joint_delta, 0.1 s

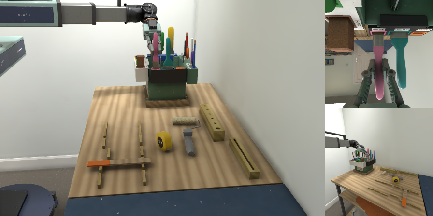R joints -13 87 113 113 -59 -96 -84, 734 -39 255, 7 -86 -51, 100 9 -1, 15. Torso joints 691. Base. Camera 644 -1293 560, 8 91 -41, 100 -9 0

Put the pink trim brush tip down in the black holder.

R500485500500502508513485
